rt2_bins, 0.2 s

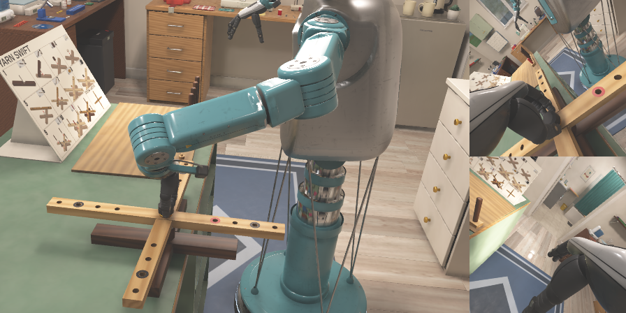R 349 -419 1016, 0 0 -100, 100 0 0, 96, tips 15 -12 123, 21 106 124, 4 106 125. L 325 571 900, 1 0 -100, -20 98 -1, 22, tips 17 -29 124, 24 -65 125, 6 -66 125. Base. Camera 75 1348 1436, 14 -88 -46, -98 -19 8

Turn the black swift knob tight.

0 128 128 128 128 128 128 0 128 128 128 128 128 128 128 128 128 128 128 128 128 128 40 237 128 128 128 128 128 128 128 128 128 128 128 128
